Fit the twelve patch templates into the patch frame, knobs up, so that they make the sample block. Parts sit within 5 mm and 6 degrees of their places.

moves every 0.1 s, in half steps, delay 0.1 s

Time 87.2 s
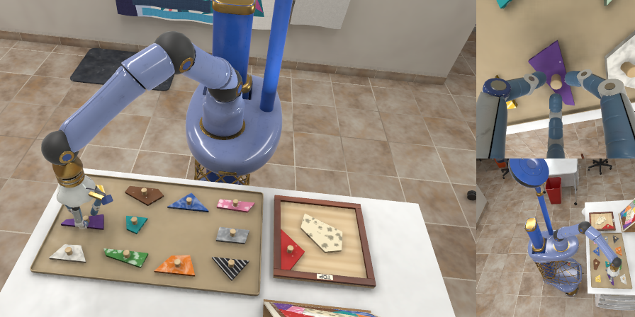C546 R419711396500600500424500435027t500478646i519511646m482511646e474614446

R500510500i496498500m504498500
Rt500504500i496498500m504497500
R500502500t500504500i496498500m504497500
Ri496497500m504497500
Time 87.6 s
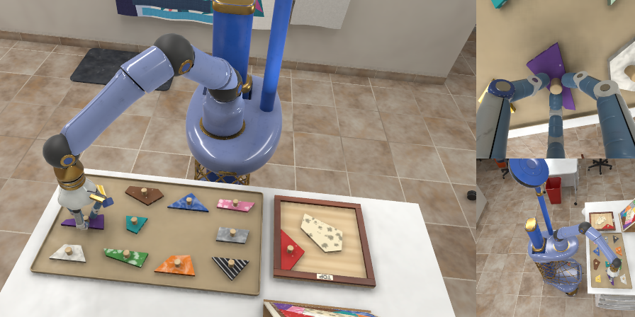C546 R419713396500600500424500435017t500483646i514509647m486508646e474615445

Rt500504500i496497500m504498500
Rt500504500i496497500m504498500
Rt500502499i497498498m503498498
R500496500t500506496i490495494m510494494
R500480500t500510494i485491490m515491490
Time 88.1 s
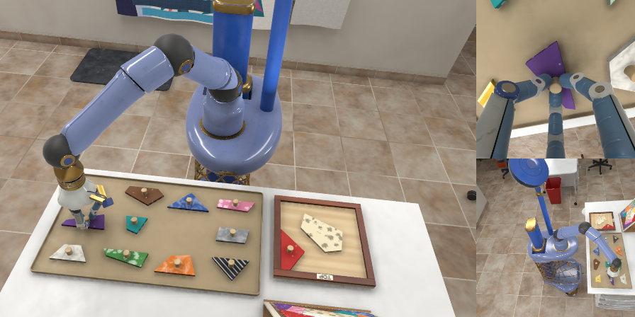C546 R419713396500600500424500435012t500486647i512507648m488507647e474615445

R503462501498500501500t500512494i484491490m516491490
R514458497490496508500m515492491
R532458492479492516500i485492491
R560450485470486524500
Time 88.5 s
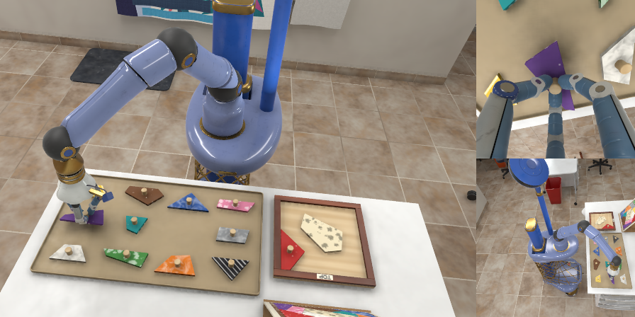C546 R420707395497600497425496434009t500487645i511506646m490506646e477611448

R585446481463480527500t500510495
R608458477461472528500
R623472476462468526500
R631484476473466517500
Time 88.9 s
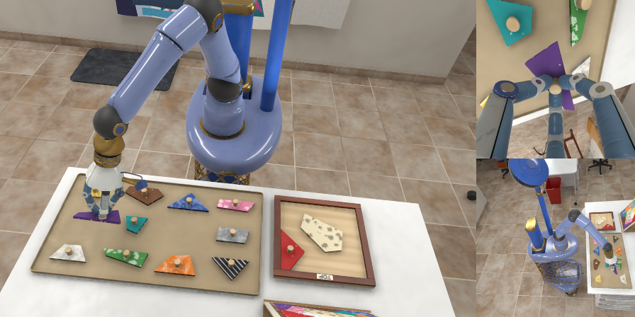C546 R437697391481593469439464429009t500487645i510506646m490506646e491595465

R631492481486466508500
R631498485496468502500
R633500493500468500500
R632500500503466501500
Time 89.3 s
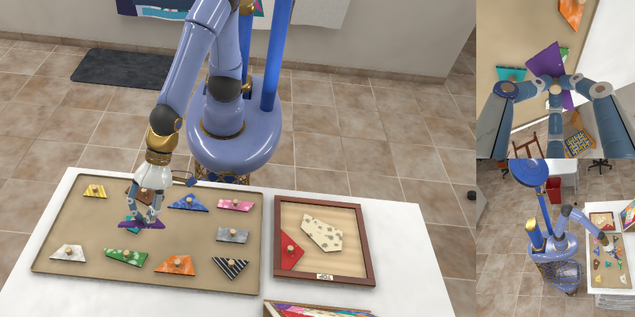C546 R466694386483586452461450423009t500487645i510506646m490506646e500590476

R631500506504466500500
R632500512504466498500
R631500519502466499500
R629500527502466499500
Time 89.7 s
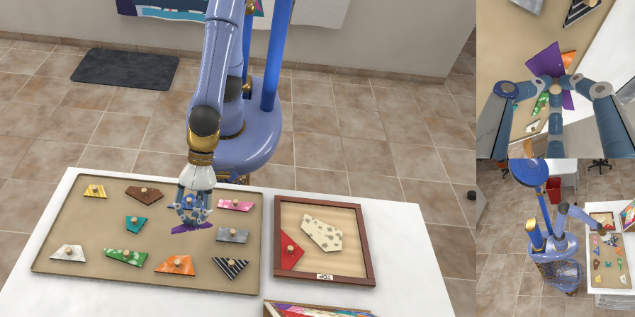C546 R495694388495587451482451415009t500487645i510506646m490506646e505588482

R627502533504466498500
R625504536509466500500
R625508541516466500500
R624512546524466503500
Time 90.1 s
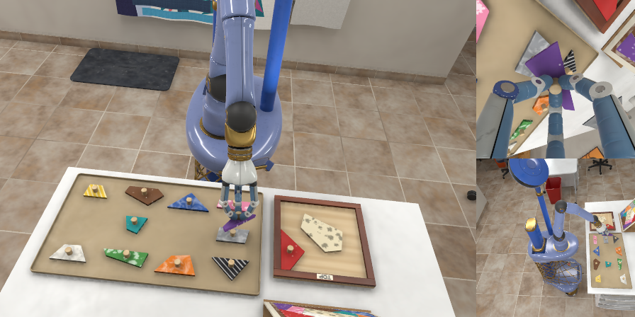C546 R523695395507588453505453412009t500487645i510506646m490506646e508587486

R618518549534466509500
R603522546542470514500
R582526537544476517500
R555526525539484517500e550528438
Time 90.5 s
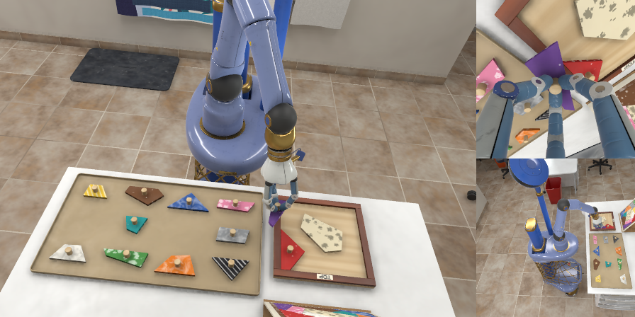C546 R548699407509597477529475408009t500487645i510506646m490506646e514589480

R533526514533492514500
R516528507
R503530501505500502500i486491491m514491491
R498520501
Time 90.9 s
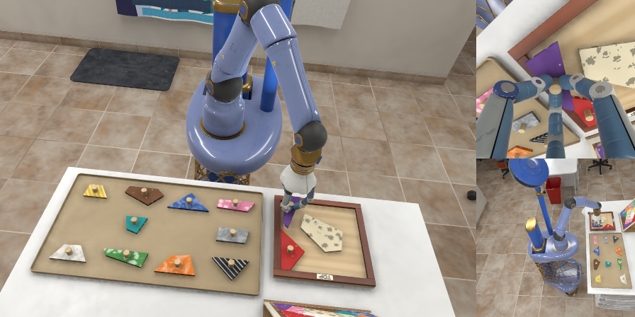C546 R556705411500600499538499408009t500487645i510506646m490506646e522594469

R499506498
hold
hold
R500500500
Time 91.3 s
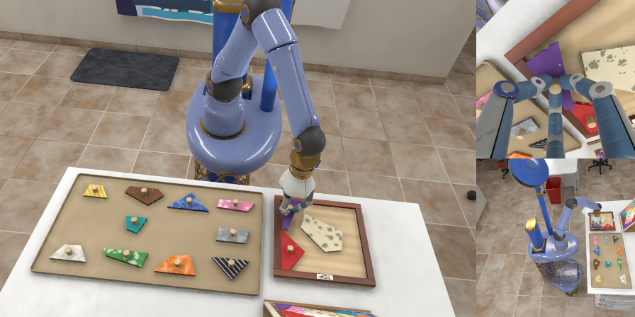C546 R556707411500600499538500407009t500487645i510506646m490505646e523595468

R499502503502496499500
R498504505
R497506504
R498508501500498500500
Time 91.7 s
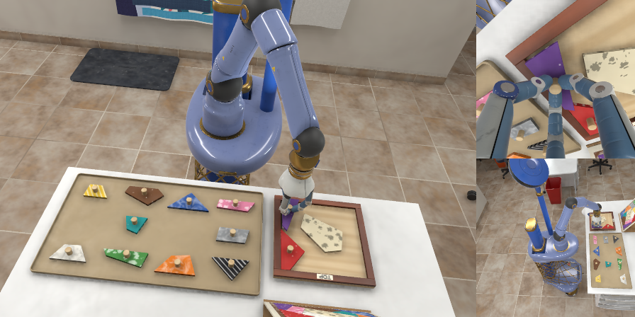C546 R556708412500600500540500408009t500487645i510506646m490505646e523595468

R500510500
R500510500
R497508504
R496506505
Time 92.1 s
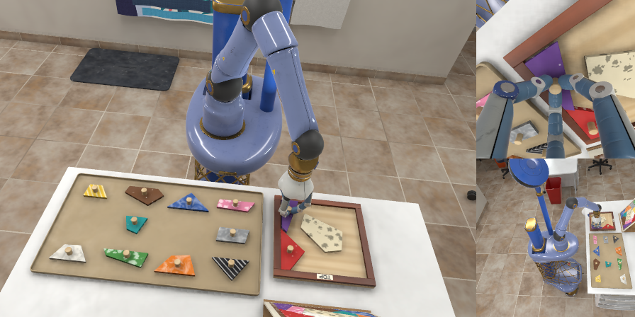C546 R556710412500600500540500409009t500487645i510506646m490505646e523596466

R496506502
R498506501
hold
R500500500
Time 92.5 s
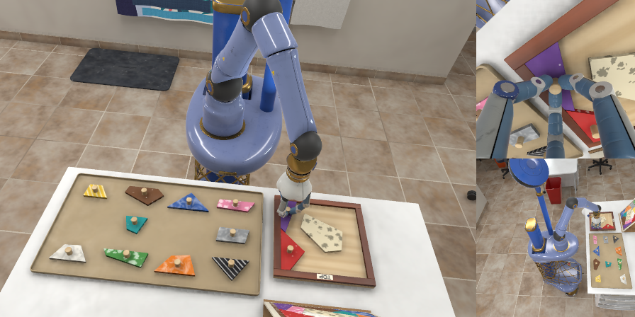C546 R555711412500600500540500408009t500487645i510506646m490505646e524596466

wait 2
R500498500t500506497i493495496m507496496
Rt500501500i499500500m501500500
R500496500t500499500i501500500m499500500
R500496500t500498500i501501500m499501500
R500496500t500498499i502501499m498501499
R500494500t500497499i502501499
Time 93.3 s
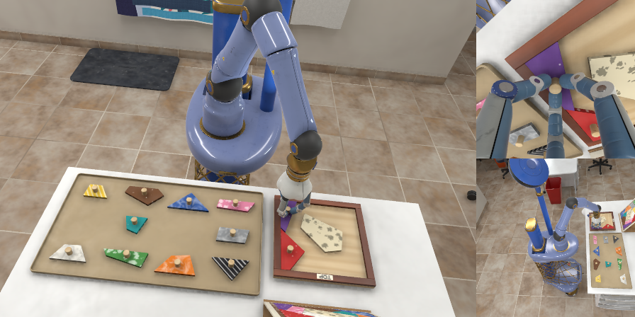C546 R555711412500600500540500408013t500485646i512507646m488507646e523596466

R500478500t500491500i508505500m491505500
R497462499497500499500t500490501i509505501m491506501
R485456497487502493500t500493501m492505501
R469460494477502487500
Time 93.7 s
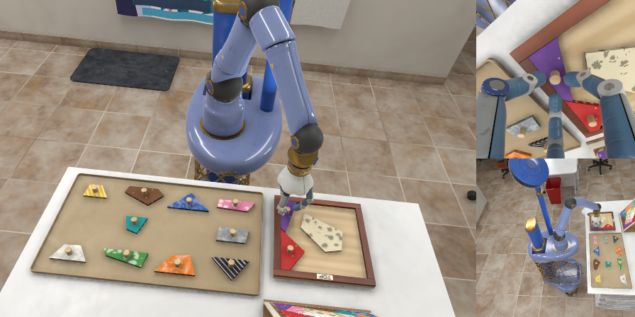C546 R555705412501600498540498408030t500476646i519511646m480511646e522594469

R443464488469504485500i502501500
R416470480464508488500t500499500
R389480481473510497500
R374492487486510503500
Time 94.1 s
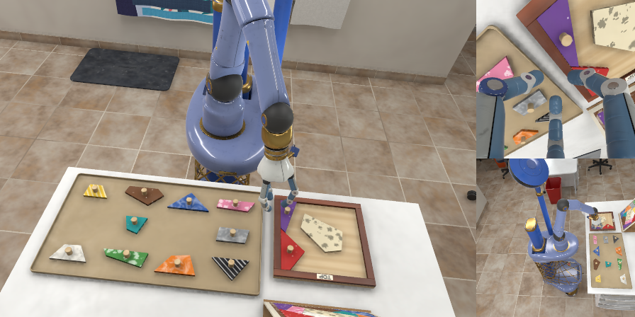C546 R540698408510596475535473410035t500474646i522513647m478513647e512588483

R369500494499512507500
R366504505508512511500
R366506519514512513500
R372508529519512510500
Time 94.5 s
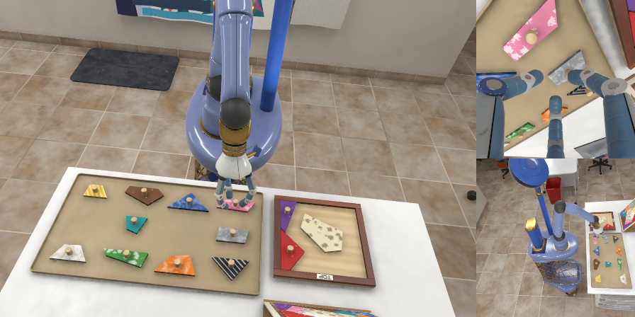C546 R512698407503597474529475408036t500474646i522513647m478513647e506587488

R389522536522510506500
R409536534524508503500
R435536527528506501500
R459528518527504499500
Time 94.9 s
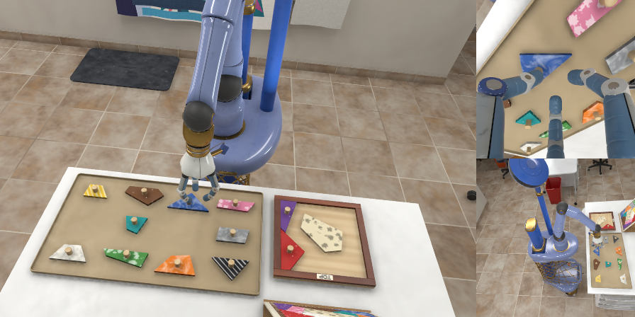C546 R489703415499599490523490403036t500474646i522513647m478513647e503588483

R482516508517502498500
hold
hold
hold
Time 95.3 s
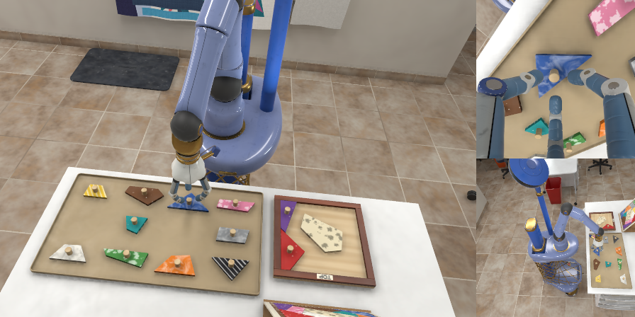C546 R486706416501600500522500402036t500474646i522513647m478513647e502590476

R498514501501500502500t500502500i498499500m503499500
R497528504t500504500i496498500m504497500
R498528501m504497500
R500522500t500504500i496498500m505497500
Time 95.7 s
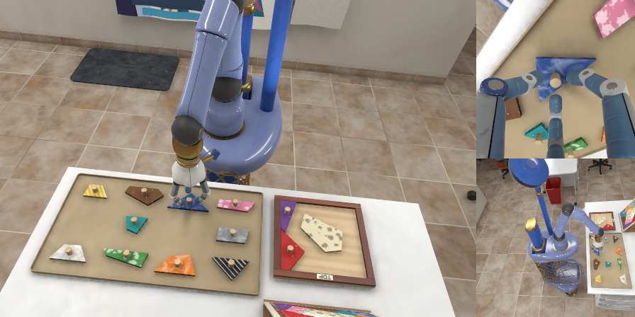C546 R485710417500600501522501402031t500476646i520512647m480511647e502591473

R500514500498500501500t500504500i496497500m505498500
R500508500t500504500i496497500m505498500
Rt500504500i496497500m505497500
R500502500t500504500i495498500m505497500
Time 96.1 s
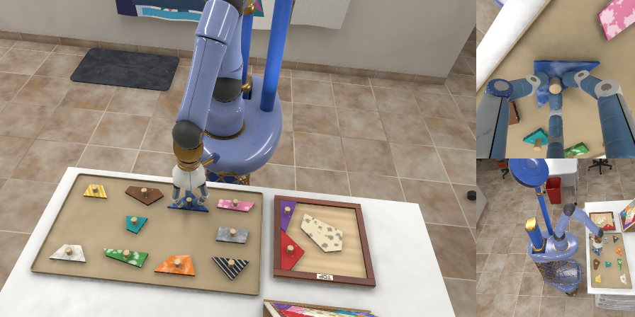C546 R485713417500600500522500402020t500481646i516509647m486509647e502592471

R500502500t500504500i495498500m505497500
Rt500504501i495498500
Rt500504501i496497500
Rt500502499i496497498m505497498
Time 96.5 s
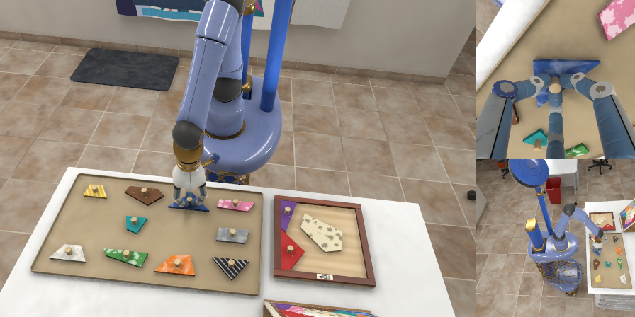C546 R485713417500600500522500402012t500485647i512507647m489506647e502592471

R498498501t500507495i490494493m511493493
R498482501t500511493i484491490m517490489
R503462501498500501500t500512493i484491490m517491489
R514456497489502501500i485492491
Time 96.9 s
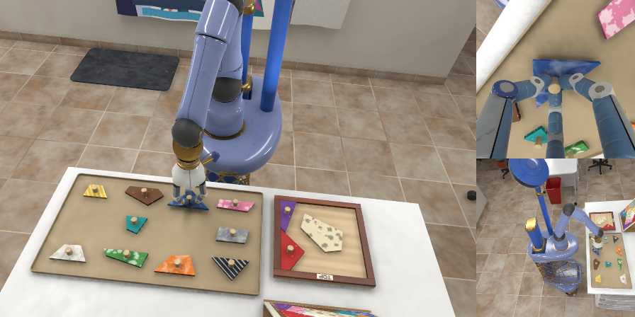C546 R485712417500600500522500402009t500486646i510506646m491505646e502591472

R532458492481506503500
R557462483478512501500m516491490
R581468476478516498500
R604478470482520492500
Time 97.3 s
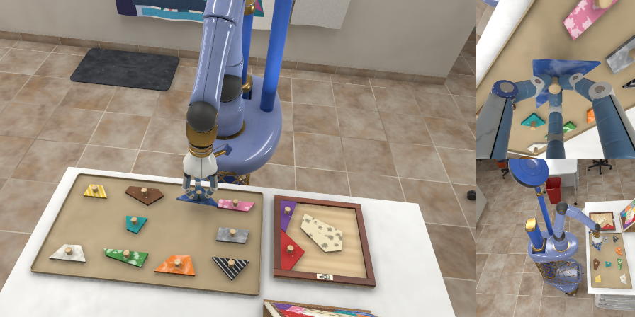C546 R495702414498599486516487402008t500486646i510506646m491505646e504588484

R622486469483524486500
R630490472483524482500
R633492477481524478500
R633490484481524474500
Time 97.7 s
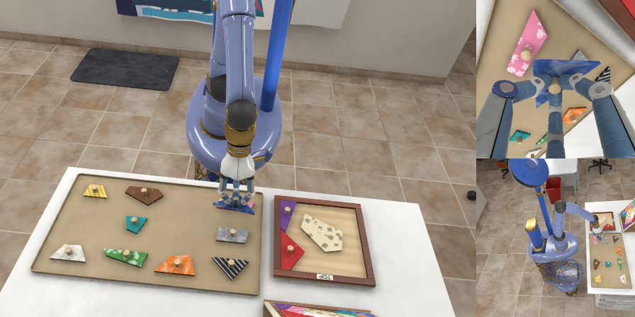C546 R521699408504596474496474404008t500486646i510506646m491505646e507587487

R634488490484522470500
R634488495484520467500
R634490499488520466500
R635496506499520469500
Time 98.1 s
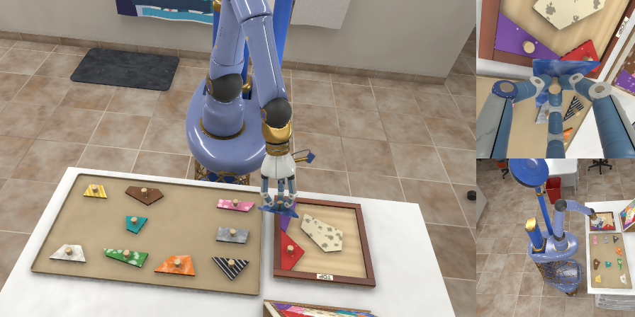C546 R550696406518590461474466410008t500486646i510506646m491505646e511588487

R636502510512520475500
R637510512528522489500
R634518515541522505500e590536439
R616524516544520517500e602550437
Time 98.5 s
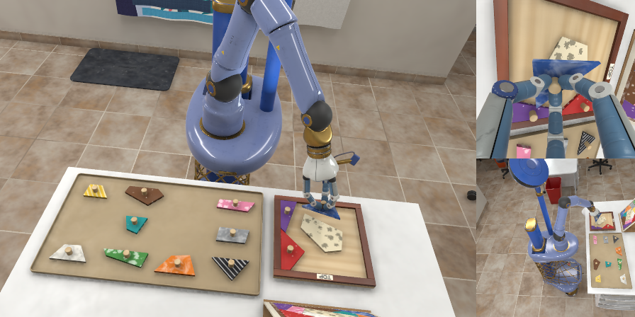C546 R580697409522593470455483412008t500486646i510506646m491505646e521590480

R593526515542516523500
R562526509534512525500
R537526505525508521500
R515528503513504511500i486491491
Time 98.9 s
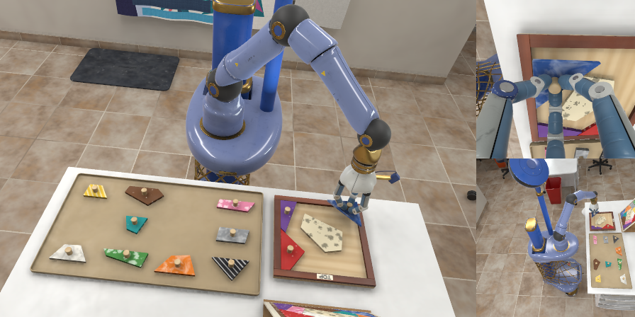C546 R597703412502600497447498415008t500486646i510506646m491505646e541603467

R504530503
R500518500
R500506500
hold
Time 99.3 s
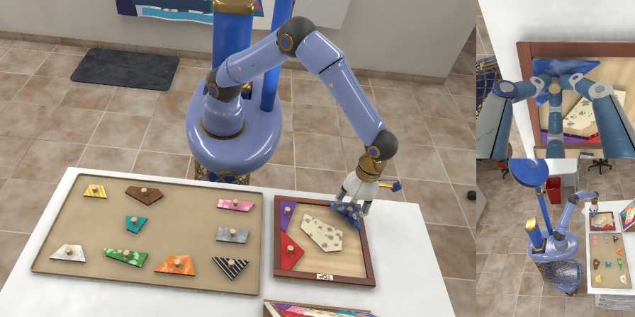C546 R598708413499600500446500416008t500486646i510506646m491505646e546608463

hold
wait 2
R498500501498498501500
R498500501499494503500
R497502499499494503500
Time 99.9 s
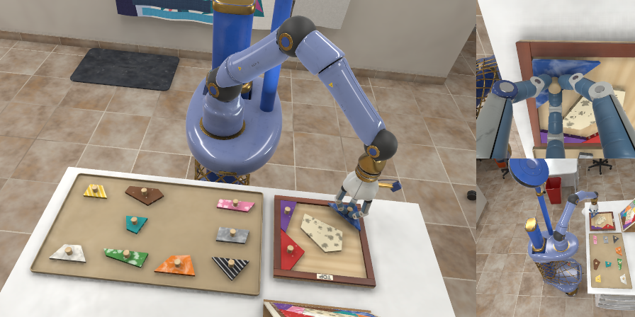C546 R598708413499600499447499415008t500486646i510506646m491505646e546608463

R497506499
R498508501
R501510502
R501510502
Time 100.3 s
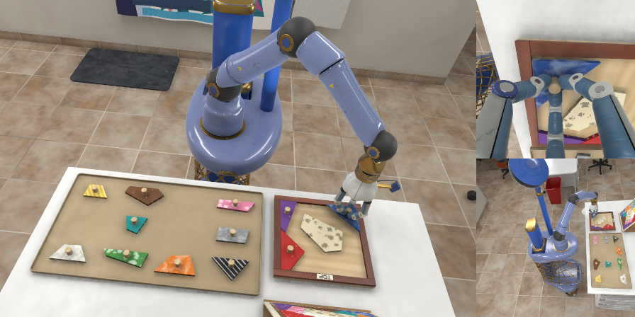C546 R598710413498600499449498414008t500486646i510506646m491505646e547608463

R502506504
R503506505
R502506504
R500506500
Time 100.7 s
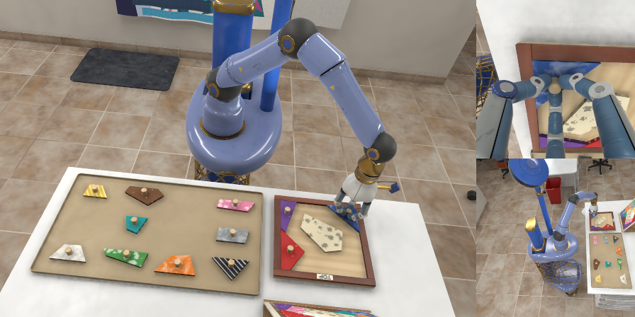C546 R598711414498600499449498414008t500486646i510506646m491505646e548609463

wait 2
R500500500t500509496i489493494m511493493
Rt500503499i496498498m504498498
R500498500t500499500i501500500m499500500
R500496500t500499500i501501500m499501500
R500496500t500498500i501501500m499501500
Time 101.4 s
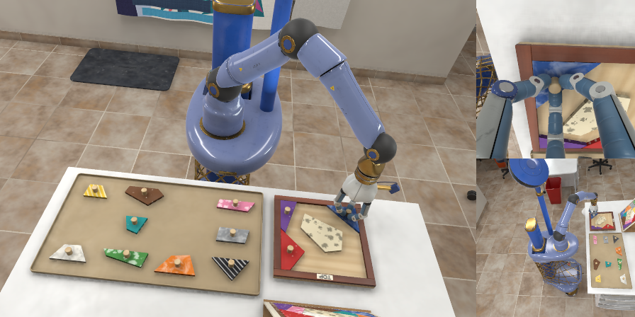C546 R598711414498600499449498414011t500485646i512507647m490506647e548609463

R500494500t500498499i502501499m498501499
R500478500t500494500i506503500m494504500
R497462499497500499500t500490500i510505500m489506500
R486456496491504491500m490506500
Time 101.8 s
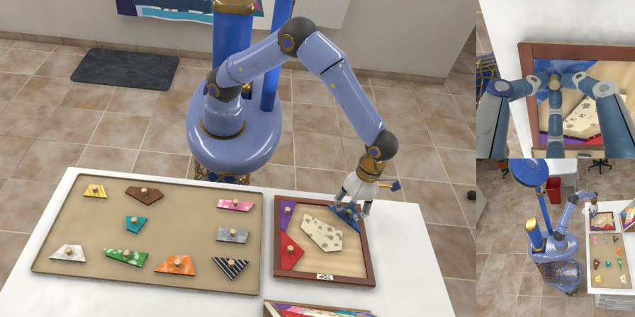C546 R599708414498600499449498414019t500480646i515509646m486508646e547608463

R472458490482508480500t500495500m493504500
R449460478473514471500t500499500
R427466467467520468500i501501500
R408474457464524467500
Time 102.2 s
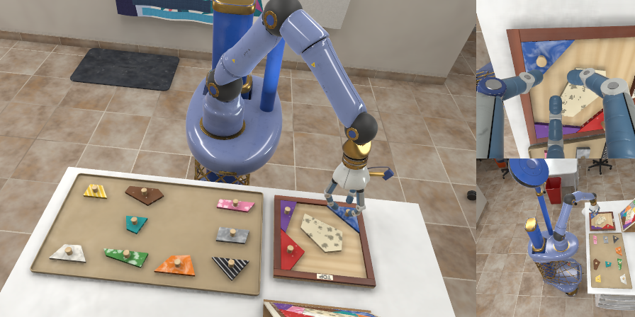C546 R591699409514597483441494419036t500474646i522512646m478513646e537599471

R395484450465528469500
R391490446475532479500
R390494444487532489500
R391498443495532496500
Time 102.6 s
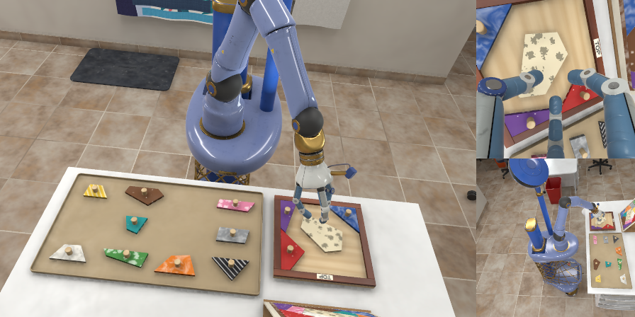C546 R569696397525587458424491436036t500474646i522513646m477513647e522591479

R391500443499532498500
R393502442503532501500
R392502441510532501500
R391508439525532504500
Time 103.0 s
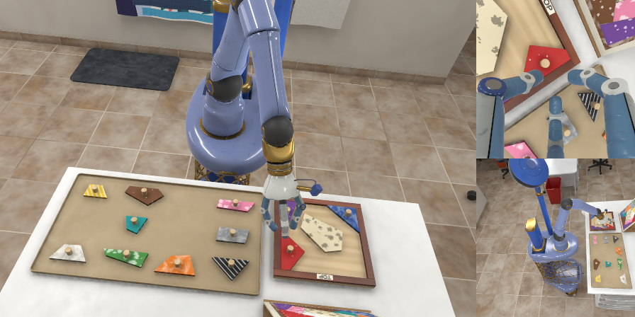C546 R545696385516587454411493456036t500474646i522513646m477513647e517591476

R394516440539532508500
R406530445549528510500
R422542454550524509500
R445540466542518506500
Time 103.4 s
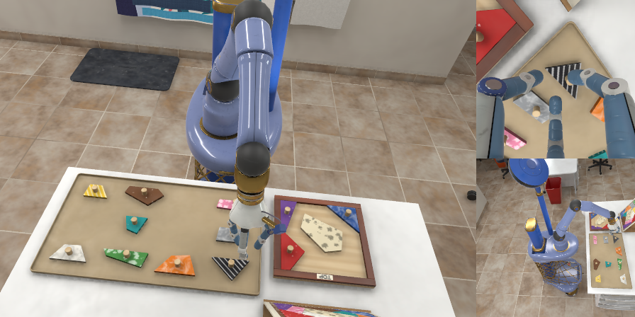C546 R523701373503598481403498475036t500474646i522513646m477513647e518598459

R465530478531512503500
R482516492517504502500
hold
hold
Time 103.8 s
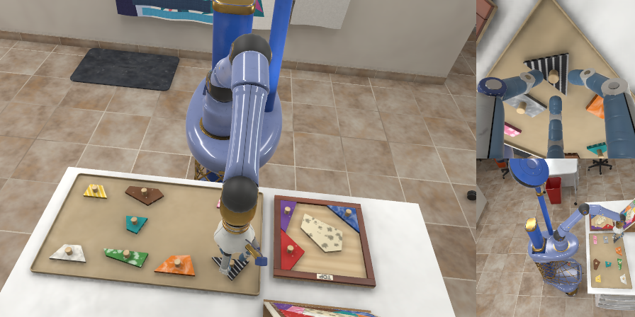C546 R517707369500600501402500481036t500474646i522513646m477513647e518610443

hold
hold
hold
R503512501t500504500i496498500m504498500
R504524503
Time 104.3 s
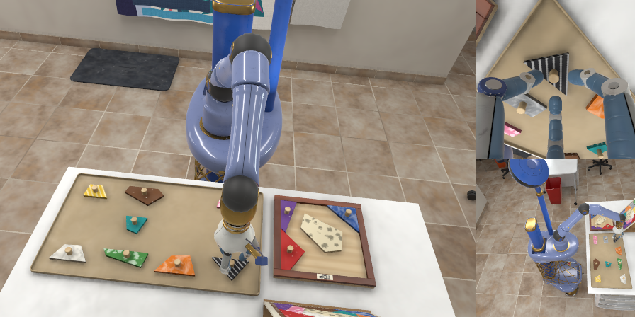C546 R517707369500600500402500481036t500474646i522513646m477513647e518610443

R504528503t500504500i496498500m504498500
R501522502t500504500i496497500m504497500
R500514500t500504500i496497500m504497500
R500508500t500504500i496497500m504497500
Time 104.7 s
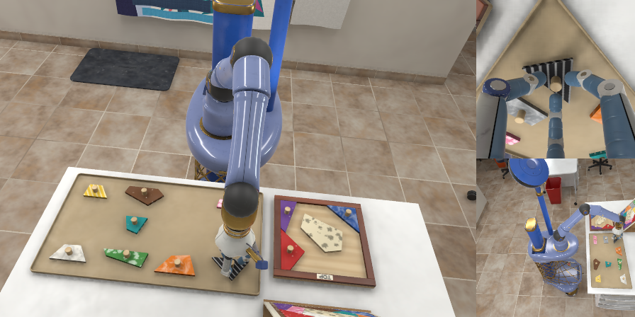C546 R517711370500600500402500481028t500478646i519511646m481511647e519612442

R500504500t500504500i496498500m505498500
Rt500504500i496498500m505498500
R500502500t500504501i496498500m505498500
Rt500504501i495498500m505497500
